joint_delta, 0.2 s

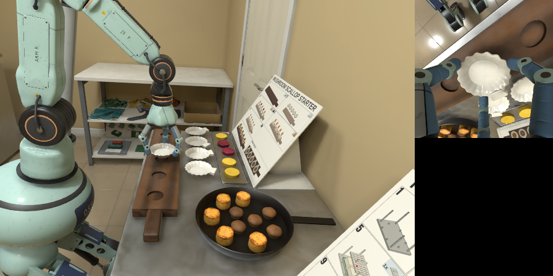R joints -7 -9 132 -2 46 -21, 284 33 67, 0 0 -100, 88 48 0, 81, tips 0 -47 146, 42 24 146, -43 24 146. Torso joints 172. Base. Camera 385 -740 466, 5 91 -42, 100 -2 7

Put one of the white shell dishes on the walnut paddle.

R495509515501477505485t500505500i493496499m507496499 B500500500
